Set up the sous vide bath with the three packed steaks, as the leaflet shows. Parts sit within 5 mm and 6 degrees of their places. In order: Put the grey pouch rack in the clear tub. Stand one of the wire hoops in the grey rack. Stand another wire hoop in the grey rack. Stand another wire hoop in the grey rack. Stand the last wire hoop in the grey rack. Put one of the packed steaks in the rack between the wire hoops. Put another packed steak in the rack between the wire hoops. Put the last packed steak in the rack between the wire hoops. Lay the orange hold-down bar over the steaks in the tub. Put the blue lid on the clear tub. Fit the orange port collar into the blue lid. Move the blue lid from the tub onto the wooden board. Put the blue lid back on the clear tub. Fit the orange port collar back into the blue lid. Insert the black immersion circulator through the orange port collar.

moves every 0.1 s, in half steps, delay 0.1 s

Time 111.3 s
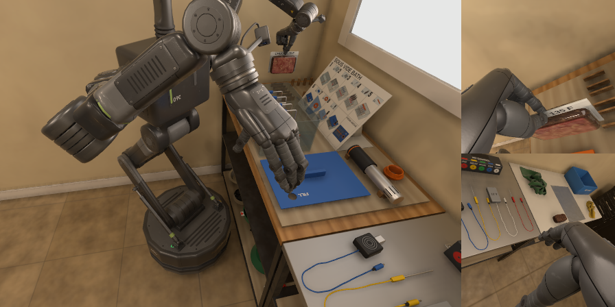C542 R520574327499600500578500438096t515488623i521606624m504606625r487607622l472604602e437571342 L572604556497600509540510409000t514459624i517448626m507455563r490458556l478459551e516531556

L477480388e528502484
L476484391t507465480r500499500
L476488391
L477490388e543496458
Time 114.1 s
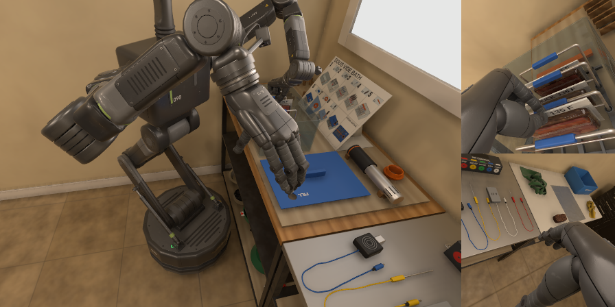C542 R520574327499600500579500438096t515488623i521606624m504606625r487607622l472604602e437571342 L559637492496600508543509410000t515459624i517448626m507455563r490457556l478459551e555547525

L497540499e523542499
L498528501
L498520501
L498512501
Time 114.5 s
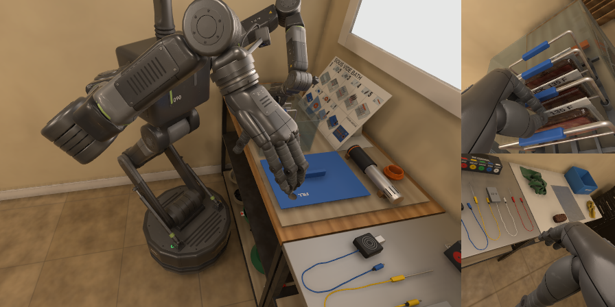C542 R520574327499600500578500438096t515488623i521606624m504606625r487607622l472604602e437571342 L558646492496600508543509410000t515459624i517448626m507455563r490457556l478459551e560554524

L498504501
hold
hold
hold
L498502501t504481492i504521491
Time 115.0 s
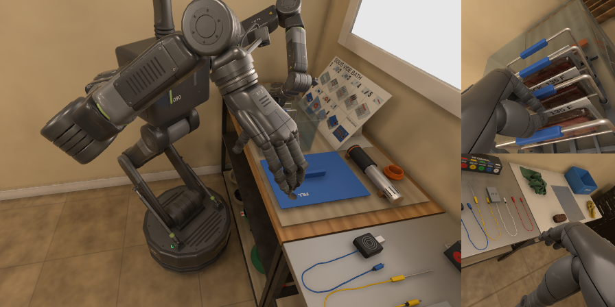C542 R520574327499600500579500438096t515488623i521606624m504606625r487607622l472604602e437571342 L559646492497600508543509410000t515459624i517448626m507455563r490457556l478459551e560554523

Lt500501500i500501500
Li500499500
L497502503t500501500i500498500
L497502503t501501500i500498500
Lt501501500i500496500
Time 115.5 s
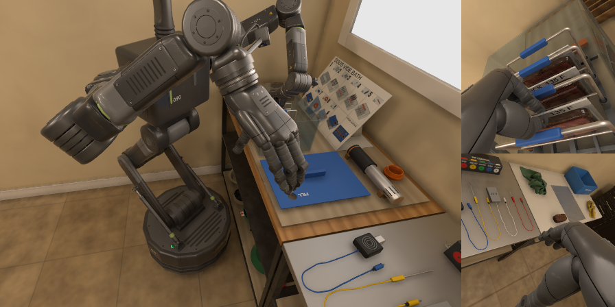C542 R520574327499600500579500438096t515488623i521606624m504606625r487607622l472604602e437571342 L559647492497600508543509410000t514462624i517448626m507455563r490457556l478459551e560555523

Lt501501499i500495499
Li499494499
Li499495498
Li499497499
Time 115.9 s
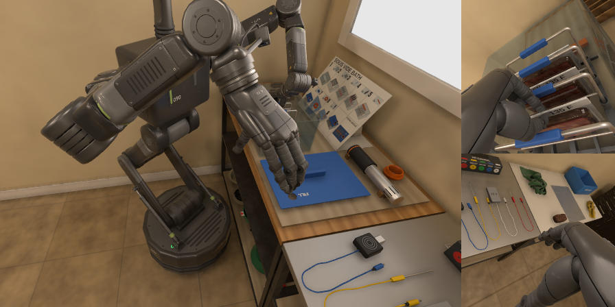C542 R520574327499600500579500438096t515488623i521606624m504606625r487607622l472604602e437571342 L558647492497600508543508410000t515462623i517445625m507455563r490457556l478459551e560555523

Lm499501511r500503510l501502508
Lt501491497i501509497m499501509r500503508l501502507
L498488501t503478491i504521491m500500505r500501504l500501504
L498470501t505468483i507531483m500500497r500500497l500499498
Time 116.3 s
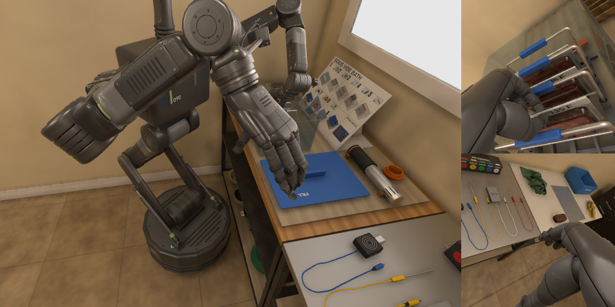C542 R520574327499600500579500438096t515488623i521606624m504606625r487607622l472604602e437571342 L558647492497600508543508410000t515460623i517446624m506457571r490460563l479461557e560555523

L498448501t504470484i506528484r500500497
L498432501t504474487i505524487m500500497r500500497l501499498
L496416502t503480491i504518491m500500497r500500497l500499498
L498402501t502486494i502513494m500500497
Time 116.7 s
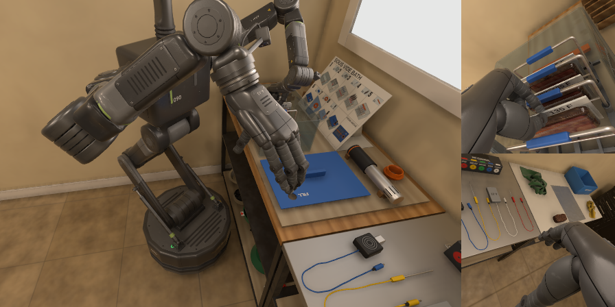C542 R520574327499600500579500438096t515488623i521606624m504606625r487607622l472604602e437571342 L559639492497600508543508410000t515459623i517448624m506457568r490460560l479460555e558551526

L498402501t502490497i502508497m500500497r500499497l500500498e472472527
L498418501t502494498i501505498m500500497l500499498e478478520
L498444501t501496499i500502499m500499498
Lt501498499i500501500r499498499
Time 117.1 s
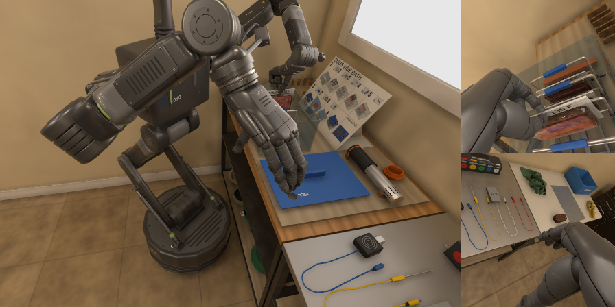C542 R520574327499600500578500438096t515488623i521606624m504606625r487607622l472604602e437571342 L558621492497600508543508410000t515460623i517447624m506456564r490459557l478459552e552545531

L498496501i500501500m500499501r499499501l500501501
Lm500500502
L498504501t499504502i499496501m500501511r500502510l501503508
hold
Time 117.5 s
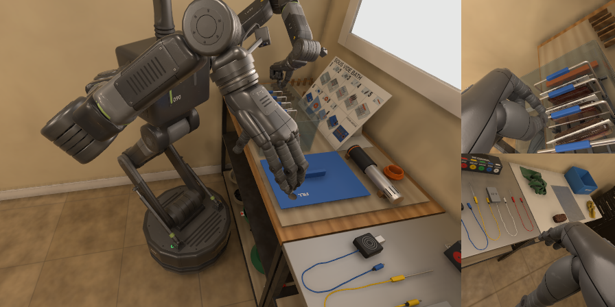C542 R520574327499600500579500438096t515488623i521606624m504606625r487607622l472604602e437571342 L559618492496600508543509410000t516459623i517446625m506455564r490458557l478459552e551544532

hold
Lt500501500r500500502
hold
L497500503
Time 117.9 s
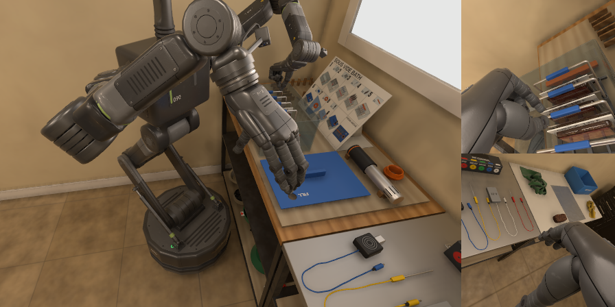C542 R520574327499600500579500438096t515488623i521606624m504606625r487607622l472604602e437571342 L559619492497600508543509410000t515463625i516443625m506457574r490460566l479461559e551544531

hold
hold
hold
hold
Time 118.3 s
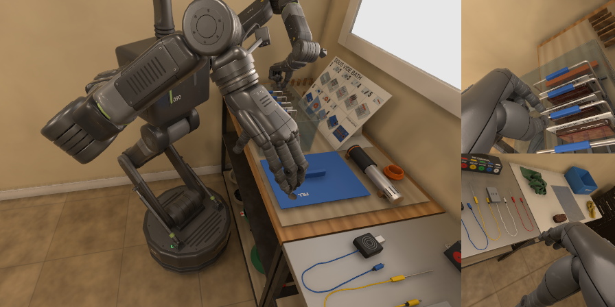C542 R520574327499600500579500438096t515488623i521606624m504606625r487607622l472604602e437571342 L558619492497600508543509410000t515463624i516443625m506456574r490460566l479461559e551544532

hold
hold
hold
hold
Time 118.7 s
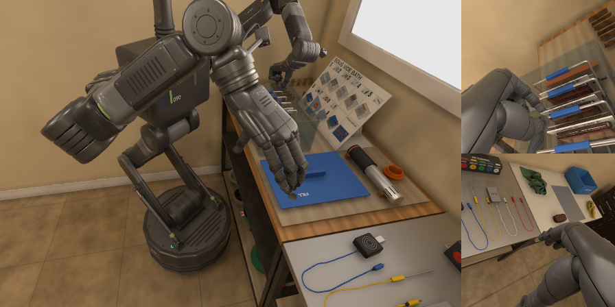C542 R520574327499600500579500438096t515488623i521606624m504606625r487607622l472604602e437571342 L558619492497600508543509410000t515463624i516443625m506456574r490460566l479461559e551544532

L506514504503500503500t500501500i500499500
L513536505508502503500
L517562504511502506500
L514574503514502507500
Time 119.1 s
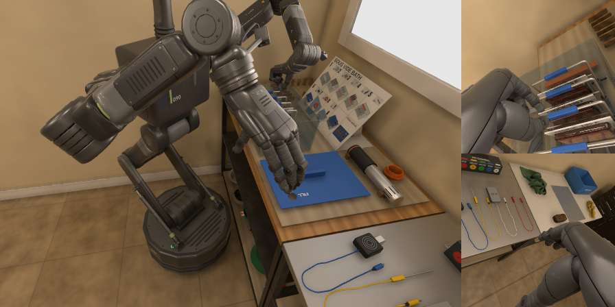C542 R520574327499600500579500438096t515488623i521606624m504606625r487607622l472604602e437571342 L560622493495599510543511410000t515464624i516442625m506456574r490460566l479461559e553545530

L507568501511502506500
L503548501508502503500
L499524503
hold
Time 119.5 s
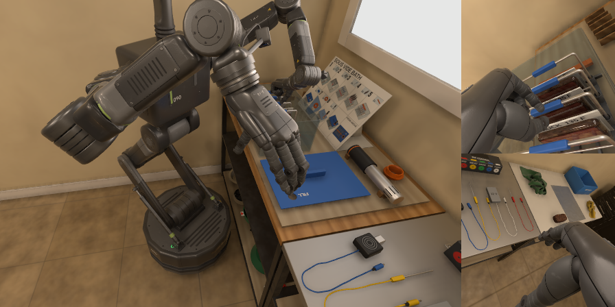C542 R520575327499600500579501438096t515488623i521606624m504606625r487607622l472604602e437571342 L562636493491598519541521411000t515464624i516442625m506456574r490460566l479461559e559551521

hold
L498498501
hold
hold
L498510496
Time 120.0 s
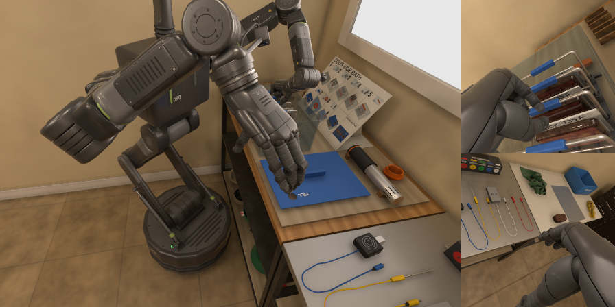C542 R520574327499600500578500438096t515488623i521606624m504606625r487607622l472604602e437571342 L562637493491598519541521411000t515464624i516442625m506456574r490460566l479461559e559551520

L500520494502500499500
L500524494
L499518498
L499514503
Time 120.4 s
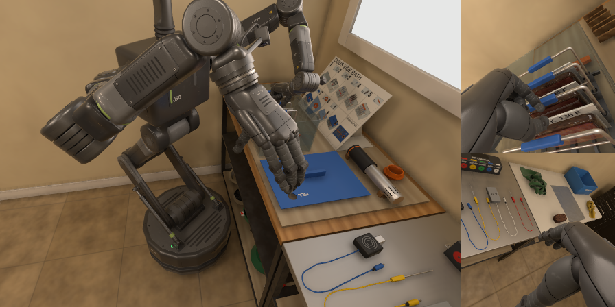C542 R520574327499600500578500438096t515488623i521606624m504606625r487607622l472604602e437571342 L562640492491598520541522411000t515464624i516442625m506456574r490460566l479461559e560553517

L498512505
L496510506
L496508506
L498510505
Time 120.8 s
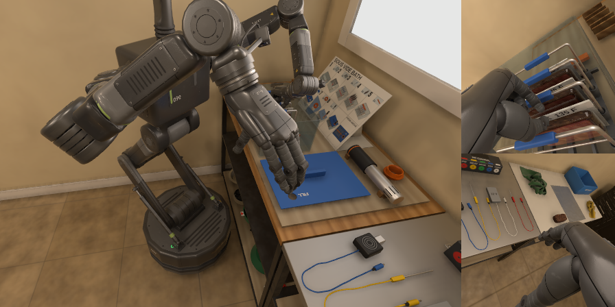C542 R520574327499600500579500438096t515488623i521606624m504606625r487607622l472604602e437571342 L562643493491598520541522411000t515464624i516442625m506456574r490460566l479461559e561554517

L498512505
L499514503
L499512503
L498508501
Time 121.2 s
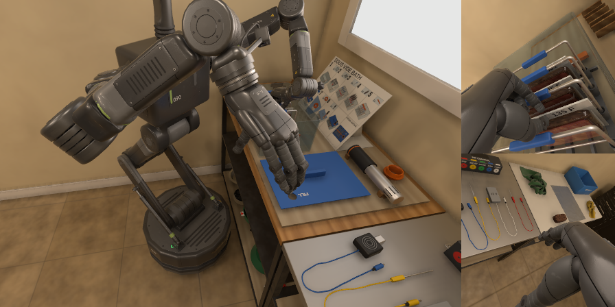C542 R520574327499600500578500438096t515488623i521606624m504606625r487607622l472604602e437571342 L562646493491598520541521411000t515464624i516443625m506456574r490460566l479461559e562555517

Lt500503501
hold
Lt500504501i500497501
Lt500504501i499497501
Lt500502501i500503501
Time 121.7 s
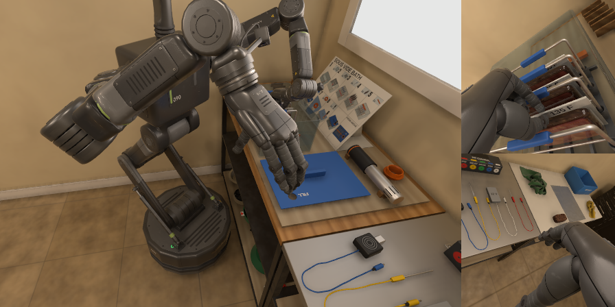C542 R520574327499600500579500438096t515488623i521606624m504606625r487607622l472604602e437571342 L562646493491598519541521411000t515462624i516443625m506456574r490460566l479461559e562555516

hold
Lt500501500i501506500
Lt500495498i501506497
L498500501t501482493i503517492m500500497r500500498l500499498
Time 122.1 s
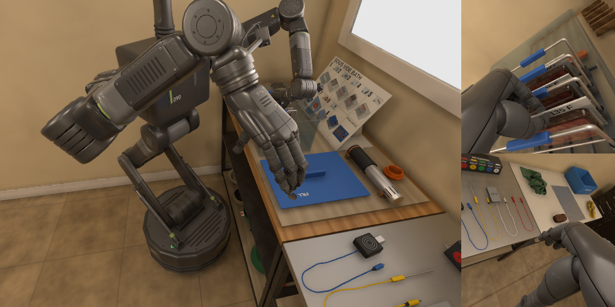C542 R520574327499600500579500438096t515488623i521606624m504606625r487607622l472604602e437571342 L562647493491598519541521411000t515462624i516446626m506456574r490460566l479461559e562556516

Lt504470486i506528484r500500497l501500497
Lt505464480i507534478m500500497l501500497
Lm500500497r500500497l501500497
Lt505472486i506528484m500500497r500500497
